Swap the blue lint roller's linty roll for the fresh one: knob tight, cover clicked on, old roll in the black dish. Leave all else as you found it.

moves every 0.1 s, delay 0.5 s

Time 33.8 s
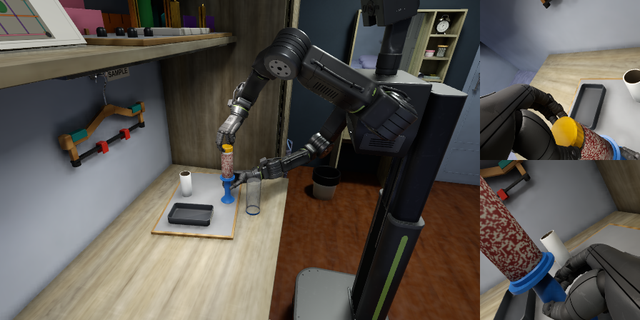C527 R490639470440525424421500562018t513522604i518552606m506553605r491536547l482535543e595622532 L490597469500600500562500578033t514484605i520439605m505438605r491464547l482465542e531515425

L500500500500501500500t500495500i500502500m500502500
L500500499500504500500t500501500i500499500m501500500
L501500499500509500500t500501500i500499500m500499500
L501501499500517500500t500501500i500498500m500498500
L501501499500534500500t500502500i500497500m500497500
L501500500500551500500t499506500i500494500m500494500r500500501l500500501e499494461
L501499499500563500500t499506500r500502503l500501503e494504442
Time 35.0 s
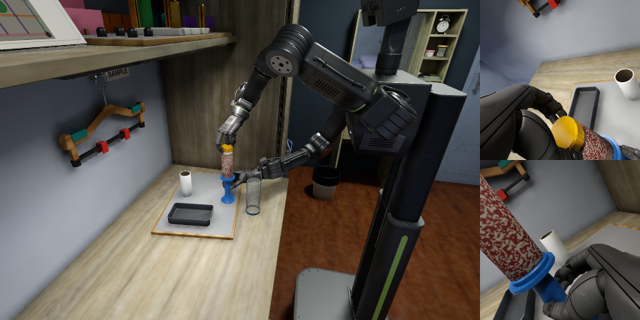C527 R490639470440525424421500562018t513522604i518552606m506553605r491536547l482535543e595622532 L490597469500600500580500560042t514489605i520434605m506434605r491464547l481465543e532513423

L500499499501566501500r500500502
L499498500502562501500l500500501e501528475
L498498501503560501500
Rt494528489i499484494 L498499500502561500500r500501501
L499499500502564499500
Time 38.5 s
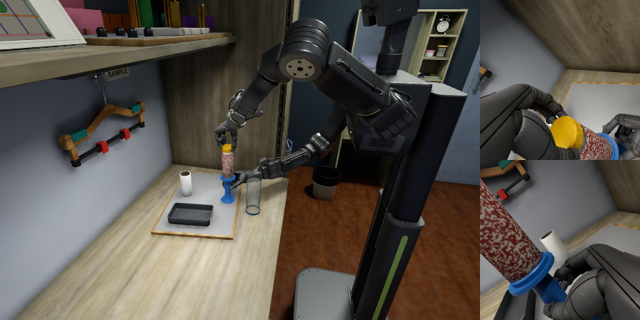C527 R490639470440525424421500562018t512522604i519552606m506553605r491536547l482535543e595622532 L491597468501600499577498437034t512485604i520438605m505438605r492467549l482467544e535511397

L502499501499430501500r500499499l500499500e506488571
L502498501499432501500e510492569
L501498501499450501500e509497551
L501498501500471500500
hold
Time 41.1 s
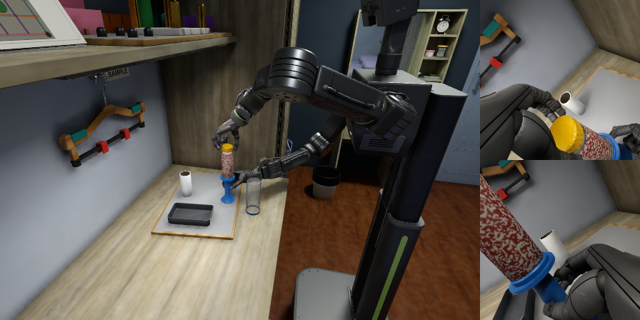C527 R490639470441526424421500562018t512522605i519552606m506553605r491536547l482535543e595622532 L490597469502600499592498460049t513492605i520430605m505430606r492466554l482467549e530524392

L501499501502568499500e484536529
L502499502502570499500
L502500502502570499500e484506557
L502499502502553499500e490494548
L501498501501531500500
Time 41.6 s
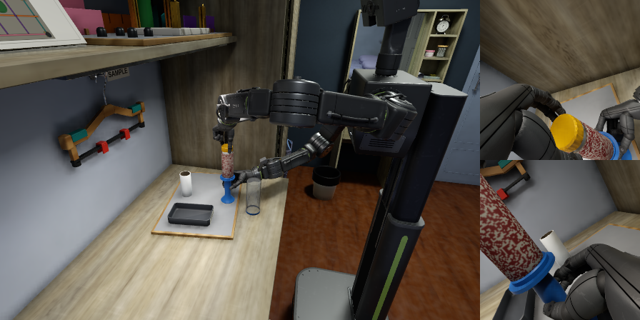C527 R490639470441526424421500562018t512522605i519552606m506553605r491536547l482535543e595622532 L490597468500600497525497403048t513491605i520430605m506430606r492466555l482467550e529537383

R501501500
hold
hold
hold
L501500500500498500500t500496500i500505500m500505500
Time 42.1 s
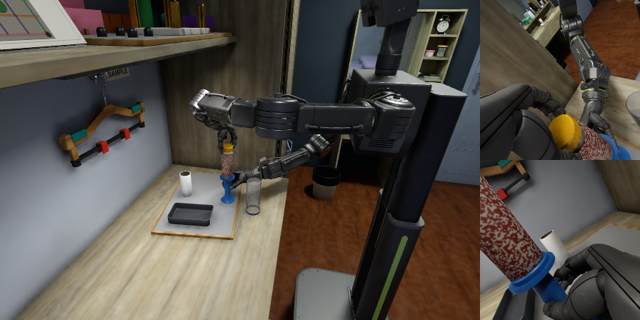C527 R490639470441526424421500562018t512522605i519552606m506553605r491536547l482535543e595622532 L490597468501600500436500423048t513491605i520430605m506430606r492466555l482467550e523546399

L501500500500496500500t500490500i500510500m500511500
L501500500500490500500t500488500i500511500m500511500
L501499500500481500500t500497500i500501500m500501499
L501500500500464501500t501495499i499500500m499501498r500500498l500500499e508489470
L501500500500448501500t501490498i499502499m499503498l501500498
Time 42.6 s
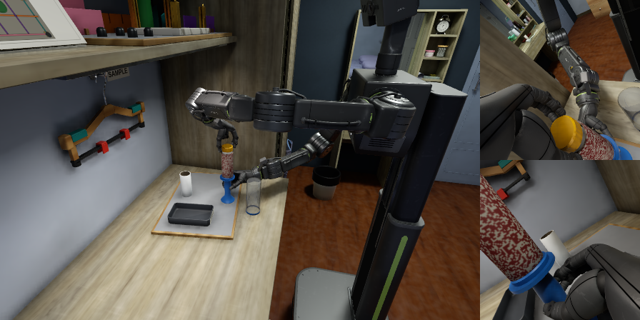C527 R490639470441526424421500562018t512522605i519552606m506553605r491536547l482535543e595622532 L490597468500600500428500430048t513491605i520430605m506430606r492466555l482467550e522544402

L501499500500437500500t501491498i499504499m499505498r500500497e517472460
L501499500501433500500t500490498i500508499m500509499l501500498
L502498501501435500500r500500498l500500498e519446489
L502499502502438501500m500508499r500500498l500500498
L502499501502445500500t500489498i499506499r500500498l500500498e522423538
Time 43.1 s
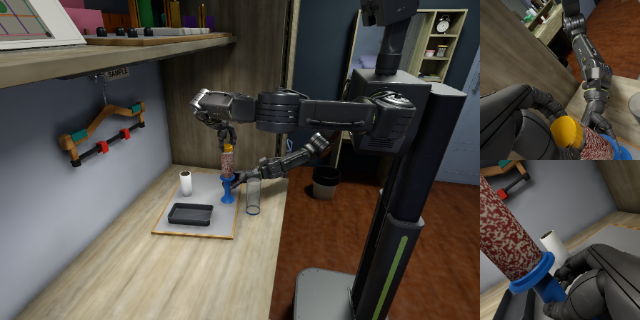C527 R490639470441526424421500562018t512522605i519552606m506553605r491536547l482535543e595622532 L490597469500600499450499413036t513485605i520436605m505435605r492466555l482467549e524543397

L502498499502452500500e518441538
L502499498501458499500t500488498i499505499m500506498r500500498l500500498e510469525
L501499499500460500500e500496508
L500499500500453501500e490518499
L499499501501443501500m500506499r500499498l500499499e482532501
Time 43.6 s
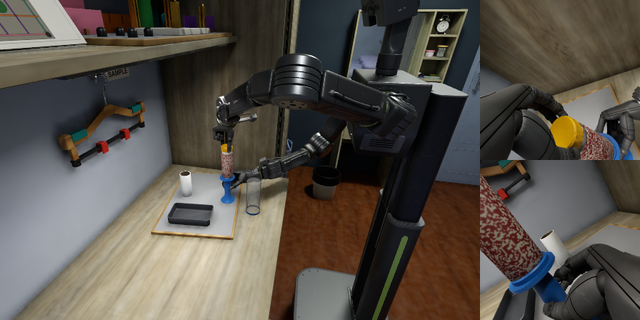C527 R490639470441526424421500562018t512522605i519552606m506553605r491536547l482535543e595622532 L490597469500600498538499408034t513485604i521438605m505437605r492466551l482467546e531525388

L498498500501435502500e480531515
L499499500501431501500e485515537
L500499500500430501500e493499556
L502499501499430500500e503485571
Rt499528489m499487495 L502499501499430500500r499499499l500499499e506488571
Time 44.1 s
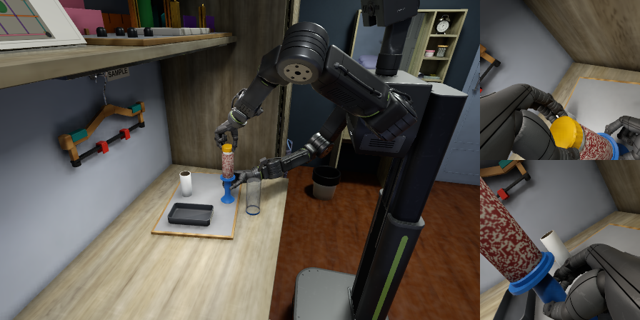C527 R490639469441526424421500561018t512522605i519552606m506553605r491536547l482535543e595622532 L491597468501600499586498449034t512485604i520438605m505437605r492466549l482467544e534513397

L502498501499432500500e509492569
L501498501499450501500e508497551
L501498501499472501500
hold
L502498499500497500500
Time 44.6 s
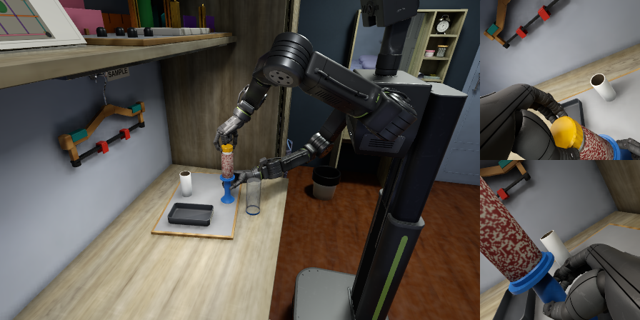C527 R490639470441526424421500562018t512522605i519552606m506553605r491536547l482535543e595622532 L490597468501600501591499542034t512485604i520438605m505437605r492465548l482466543e529517411

hold
hold
L501499500500501500500t501493499i499503499m500503499
L501499500500503500500t500499500i500501500m500501500
L501499500500508500500t500501500i500499500m500499500
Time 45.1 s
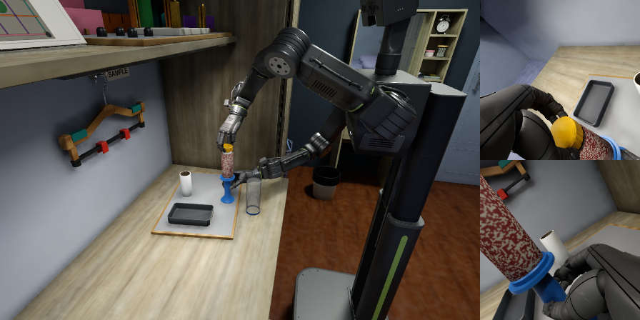C527 R490639470441526424421500561018t513522605i519552606m506553605r491536547l482535543e595622532 L490597469500600500556500583035t512485604i520438605m505437605r491465547l482465542e532515430

L501499499500516500500t500502500i500498500m500498500
L501499499500533500500t500502500i500498500m500498500
L501500499500550500500t500502500i500497500m500497500e498494461
L501500499500562500500t500505500i500495500m500495500r500501502l500501501e494503443
L502500500500568499500i500495500r500501505l500502504e489522426
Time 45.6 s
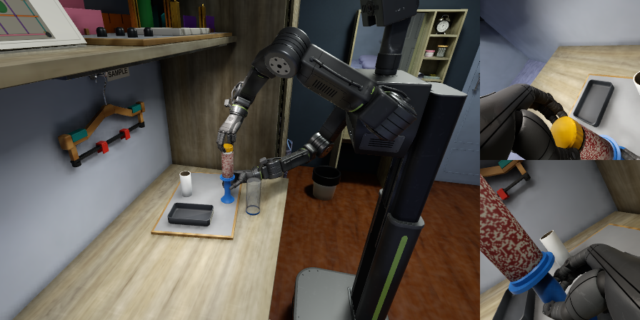C527 R490639470441526424421500562018t512522605i519552606m506553605r491536547l482535543e595622532 L490597469500600500557500582036t512486604i520437605m505437606r491465547l482465542e532515429

L502500500501570500500t500503500r500501504l500501503e490534419
L501499499501570500500l500500504e495539422
L501499498501570501500r500500502l501500503
L501499498501570500500l501501503
L500500499501568500500t500499500r500500502l501501502
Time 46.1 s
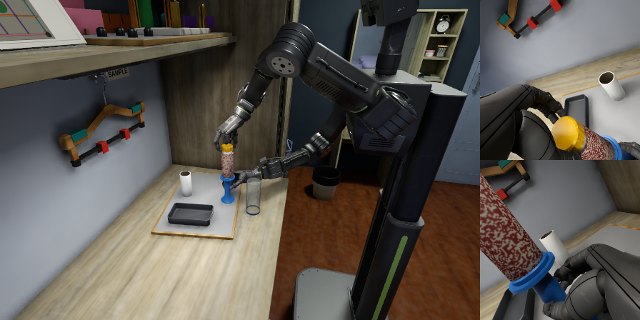C527 R490639470441526424421500562018t513522605i519552606m506553605r491536547l482535543e595622532 L490597469500600499593500537045t513490604i520433605m505432606r491465548l482466543e532513418

L499498500502564501500r500500502e500531474
L498498501503562501500l500500501
L498499500503562500500r500500502l500500501
L499499500502565499500
L501499501502568499500e484539525
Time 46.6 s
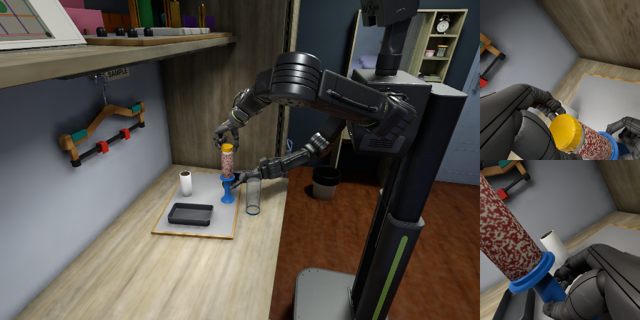C527 R490639470441526424421500562018t513522605i519552606m506553605r491536547l482535543e595622532 L491597468502600498581497441049t512492604i520430605m505430606r491466553l482467548e530525390

L502499502502570499500
L502500502502571499500e484513553
L502500501502559499500e487495554
L502499501501537500500
hold
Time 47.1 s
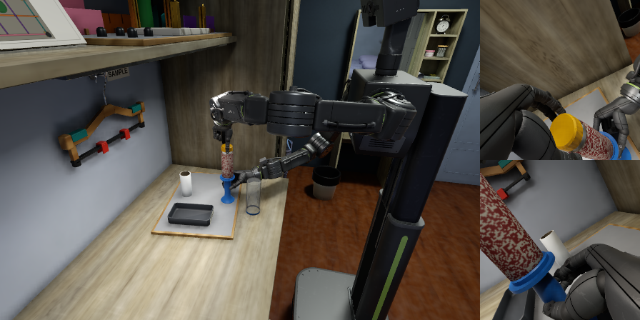C527 R490639470441526424421500562018t513522605i519552606m506553605r491536547l482535543e595622532 L490597468500600498503498400048t513491604i520430605m505430606r491466555l482467550e529540384

L501498500
hold
hold
L501500500500499500500t500497500i500503500m500503500
L501499500500496500500t500491500i500509500m500509500
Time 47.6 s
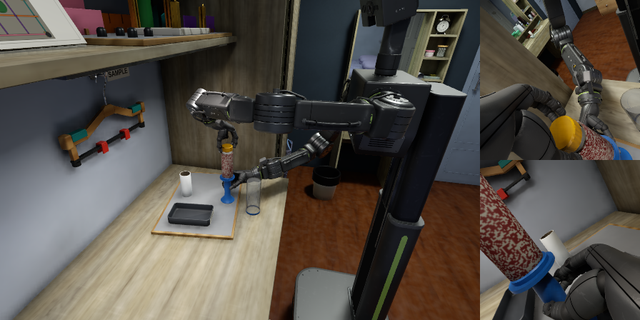C527 R490639470441526424421500562018t513522605i519552606m506553605r491536547l482535543e595622532 L490597469501600500430501428048t513491604i520430605m505430606r491466555l482467550e523545401

L501499500500490500500t500494500i500506500m500507500
L500499500500481500500t500494500i499502500m500503499r500500499
L500500500500464500500t501491499i499503500m500503499r500500497l501500498e508492470
L500500500500448501500t501489498i499505499m500505498
L501499500500437501500e516473461
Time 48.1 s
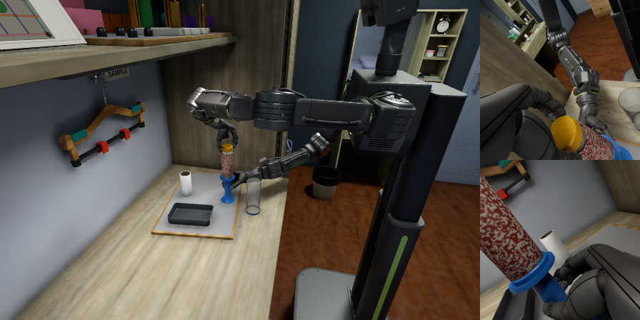C527 R490639470441526424421500562018t513522605i519552606m506553605r491536547l482535543e595622532 L490597469500600500429500430046t513490604i520432605m505432606r491466555l482467550e522544402

Rt498527490m498486494 L502499500501433501500t500489498i500508499m500508498r500500498l501500498
L502499501502435500500r500500498e519446490
L502499502502439500500i499507499r500500498l500500498
Rm501487495 L501499501502445500500i499506499r500500498l500500498e521424538
L501499499501452500500e518442538
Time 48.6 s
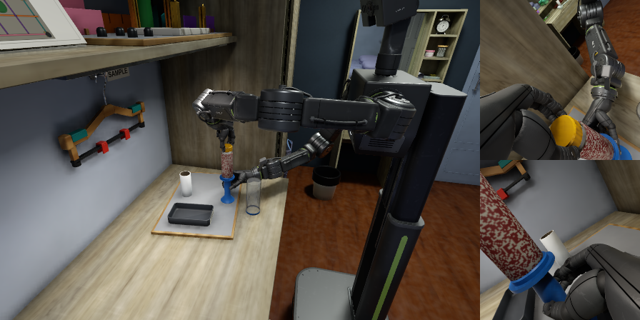C527 R490639470441526424421500562018t513522605i519553606m506553606r491536547l482535543e595622532 L490597469500600499466498406035t513483604i520436605m506436605r492466553l482467548e525541394

L501499499501458500500m499506499r500500498l500499498e510468526
Rm499486494 L501499499501460500500e500496509
L500499500501453501500e490517499
L499499500501443501500r500499499l500499499e482532501
L499499500501435501500e480531515
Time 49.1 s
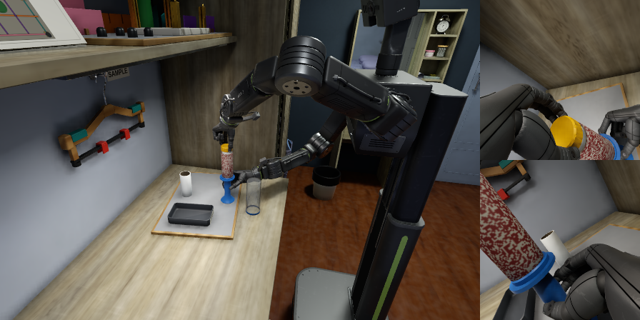C527 R490639470440526424421500562018t512522605i519553606m504553606r491536547l482535543e595622532 L490597469500600499551499414034t513484604i520438605m506437605r492466550l482467546e533519392

L499499500500431501500e485516537
L500499501500430501500e493499556
L501499501499430501500r500499499l500499499e503485571
L502499501499430501500e506489571
L501499500499432500500e509493568
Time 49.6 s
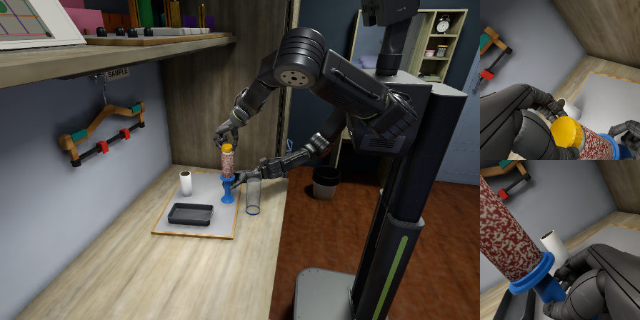C527 R490639470441526424421500562018t512522605i519552606m504553606r491536547l482535543e595622532 L490597469501600500594499465034t512484604i520438605m505437605r492466548l482466544e533515397

L502499501499450500500
L501498501500472500500e506499529
hold
L501499499500497501500t500490498i499504499m500505499r499499500
Lt500488498
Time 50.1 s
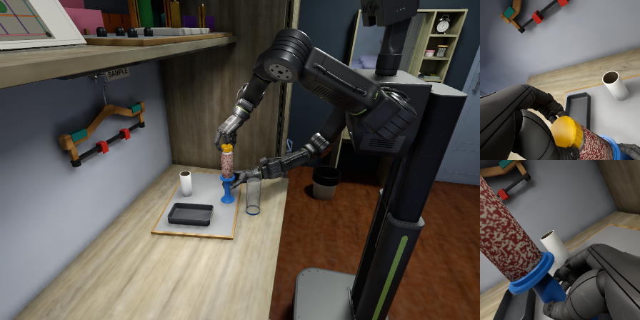C527 R490639470441526424421500561018t512522605i519552606m504553606r491536547l482535543e595622532 L490597469500600501580500559034t512484604i520438605m505437605r492465547l482465543e530516417

Li499505500m500506499
Lt501488498
Lt501493499i500503500m500503499
L501499499500502499500t500499500i500500499m500501500
Rt497527489m500487494 L501499499500505499500t500501500i500499499m500499500
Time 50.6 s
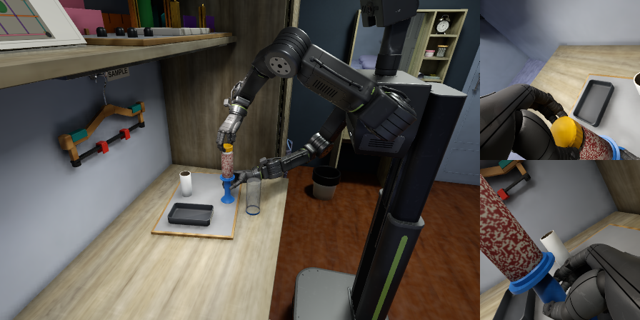C527 R490639470441526424421500562018t512522605i519552606m504553606r491536547l482535543e595622532 L490597469500600500555500583034t512484604i520438605m505437605r491464547l481465543e532515430

L501499499500510500500t500501500i500498500m500498500
L501499499500522500500t500502500i500498500m500497500
L501500499500540500500t499502500i500497500m500497500
L501500499500556500500t499505500i500495500m500495500r500500501l500500501e496496454
L502500499500566500500t500505499r500502505l501502503e491510435
L502500500500569500500t500503499r500501503l500501503e487530420
L501500500501570500500t501501500r500501505l501502505
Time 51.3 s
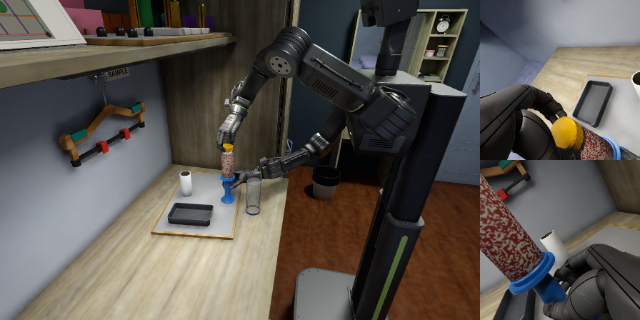C527 R490639470441526424421500562018t512522605i519552606m503553606r491536547l482535543e595622532 L490597469500600500559500580038t512486605i520436605m505436606r491464547l481465542e532514429

L500499499501570500500i500499500r500501504l500500503e497537427
L501499499501570500500
L501499499501569500500t500499500r500501502l500500501
L500499499502566501500l500500501
L499498500503564501500r500500501e499536475
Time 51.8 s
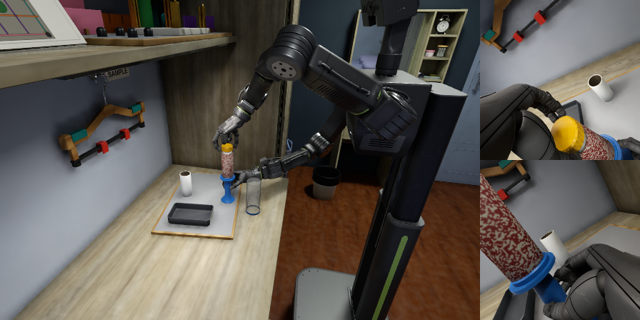C527 R490639470440526424421500562018t512522604i519552606m503553605r491536547l482535543e595622532 L490597469501600499598499519049t512492604i520431605m505430606r491465550l482466545e530515410

L498498501503562501500
L498499500502563500500l501500501
L499499500502566499500
L501499501502568499500e483537531
L502499502502569499500l500501501e483526544
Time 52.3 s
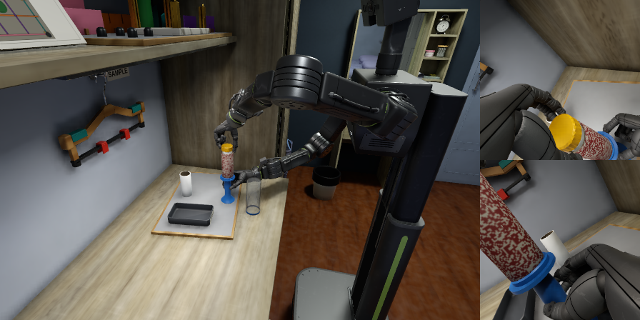C527 R490639470440526424421500562018t512522604i519552606m503553605r491536547l482535543e595622532 L491597468502600498569497428049t513491604i520430605m505430606r491467555l482467548e531527387

L502500502502568499500e485504556
L502499502502551500500e488491550
L501498501501530500500
hold
hold
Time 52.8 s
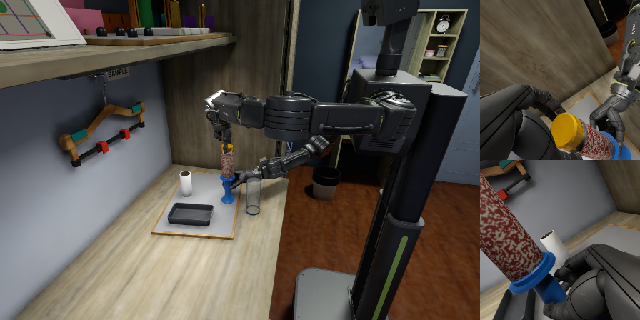C527 R490639470440526424421500562018t512522604i519552606m503553605r491536547l482535543e595622532 L490597468500600498485498401048t513491604i520430605m505430606r491466555l482466550e527544387

hold
hold
L501500501500498500500t500495500i500505500m500505499
L501500501500496500500t500490500i500510500m500511499
Rt496527490m501488494 L501500501500489500500t500497500i500501500m500502499
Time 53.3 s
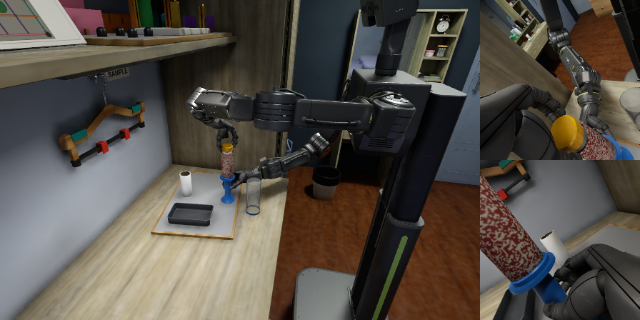C527 R490639470441526424421500562018t512522604i519552606m503553605r491536547l482535543e595622532 L490597469500600500429501430048t513491604i520430605m505430606r491466555l482467550e522544402

L501500500500481500500t500493500i500503500m500503500r500500499l501500499
L501499499500464501500t501490498i499504499m500503499r500500497l501500498e507490470
L501499499499449501500t501488498i499506499m500506499
L502499500500437500500t501488498i499507499m500506499l501500498e517471460
L502499500501433500500m500507499r500500498l501500498
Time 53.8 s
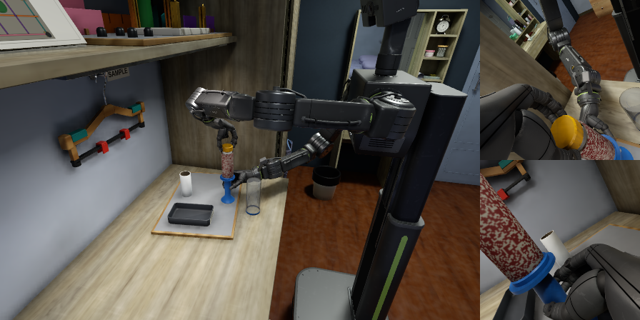C527 R490639470440526424421500562018t512522604i519552606m503553605r491536547l482535543e595622532 L490597469500600500430501428037t513486604i520436605m505436605r491466555l482467550e522544402

L502499501502434500500m500506499r500500498e519444492
L502499502502437501500r500500498l500500498
L502499501501444500500r500500498l500500498e522424538
L502499499501452500500e518445537
L501499499501458500500i500505500r500499498l500500498e509473523
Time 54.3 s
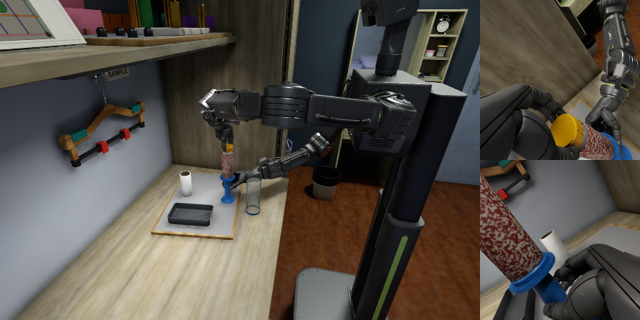C527 R490639470441526424421500562018t512522604i519552606m505553605r491536547l482535543e595622532 L490597469500600498485498401035t513484604i520436605m505436605r491467553l483467548e526539390

L501499500500460500500e499498507
L500499500500452501500e489518500
L499499501500442501500e481532502
L498499501500434502500i499506499r500499499l500499499e480530518
L499499501500430501500e485515539
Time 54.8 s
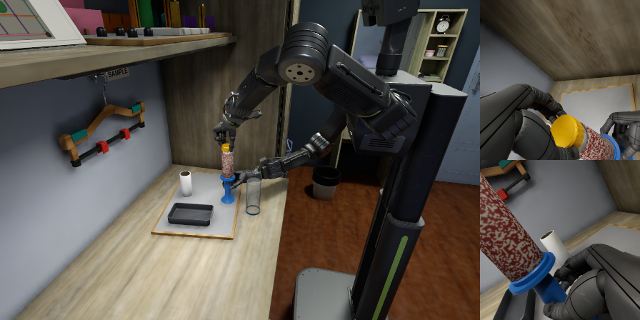C527 R490639470441526424421500561018t512522604i519552606m505553605r491536547l482535543e595622532 L490597469501600499562499422035t512484604i520437605m505437605r492467550l482467545e534513395

L500499501499430501500e494497558
L502499501499430501500e504485572
L501499500499430501500t502488498r500499499l500499500e507488572
L501499501499433501500e510493567
L501499501499452500500
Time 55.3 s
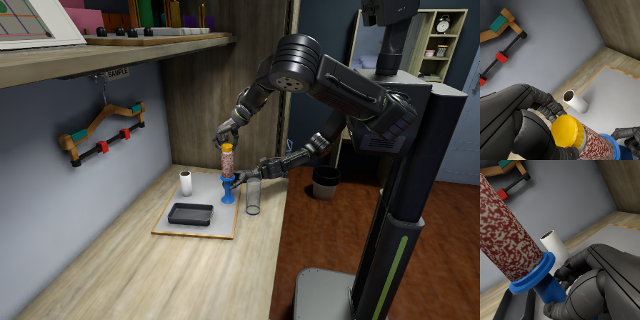C527 R490639470441526424421500562018t512522604i519552606m505553605r491536547l482535543e595622532 L490597469501600500599499486035t512484604i520437605m505437605r492465548l482467544e531518398

L502499501499473500500
hold
hold
hold
L500499500
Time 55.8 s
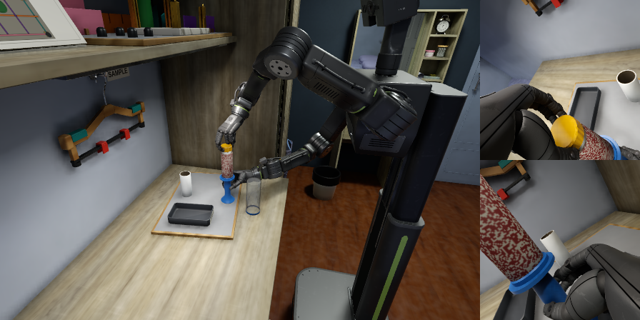C527 R490639470441526424421500562018t512522604i519552606m505553605r491536547l482535543e595622532 L490597469500600501567500574035t512484604i520437605m505437605r492464547l482466543e531515423

L500499500500501500500t501494499i500502499m500502499
L500499500500502500500t500499500i500500501m500501500
L501499499500506500500t500501500i500499500m500499500
L501499500500510500500t500501500i500498500m500498500e502495497
L501500500500523500500t500502500i500498500m500497500
L501500499500542500500t500502500i500497500m500497500
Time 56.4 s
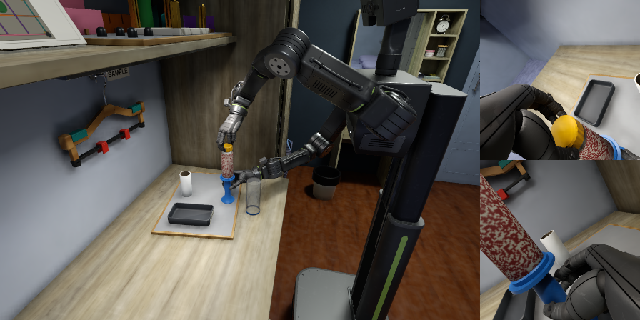C527 R490639470441526424421500562018t512522604i519552606m505553605r491536547l482535543e595622532 L490597469500600500555500583035t512484604i520437605m505437605r492464547l482465543e532515429

L501500499500558500500t501505500i500495500m500495500r500500501l500500501e497496452
L502500499500566499500r500502505l501501505e491512432
L502500500500569499500t501503500r500501504e487532419
L501499500501570500500t500501500l500501502
L500499499501570501500r500500502l500500501e498537427
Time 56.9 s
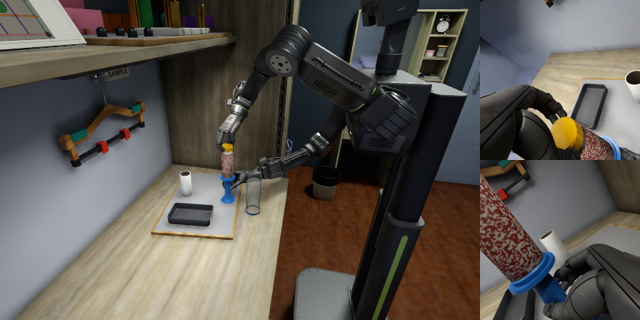C527 R490639470441526424421500561018t512522604i519552606m505553605r491536547l482535543e595622532 L490597469500600500569500573040t512488605i520434606m505435605r492464547l482465543e532514428

L501499499501570501500l500500501
L501499499501569500500
L500499499502566500500r500500502l500500501
L499498500503563501500l500500501e497537478
L498498501503562501500l500500501
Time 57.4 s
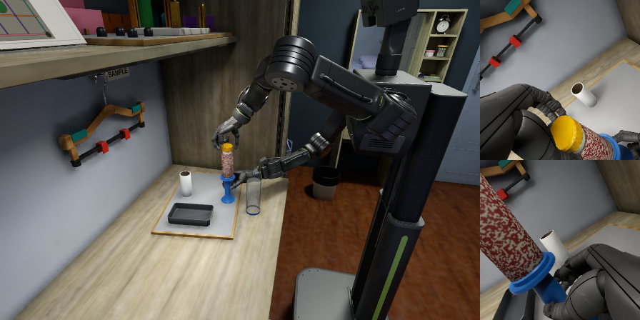C527 R490639470441526424421500562018t512522604i519552606m505553605r491536547l482535543e595622532 L490597469501600499599498487049t513492605i520430606m505430605r492465551l482467547e530519402

L498499500502563500500r500500501
L500499500502566499500
L501499501502569499500e483534533
L502499502502569499500r500501501l501500501
Rt498527490i498484493 L502500502502567499500e485501557
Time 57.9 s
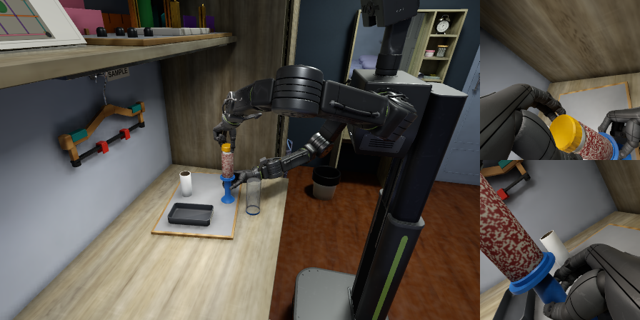C527 R490639470441526424421500562018t512522604i519552606m505553605r491536547l482535543e595622532 L490597469500600498546498411049t513492605i520430606m505430605r492466554l482467549e531530384

L502499502501549500500
Le495488530
Ll500501500
L501499499500503500500
hold
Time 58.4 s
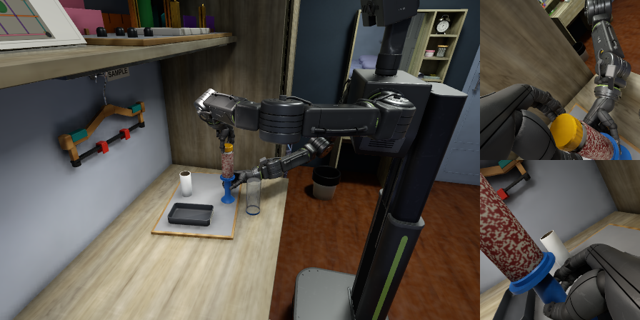C527 R490639470441526424421500562018t512522604i519552606m505553605r491536547l482535543e595622532 L490597468500600499456499410049t513492605i520430606m505430605r492466555l482467550e525546391

hold
hold
L501499500500498500500t500495500i500505500m500505500
L501499500500496500500t500490500i500510500m500511500
L501499500500490500500t500488500i500512500m500511500
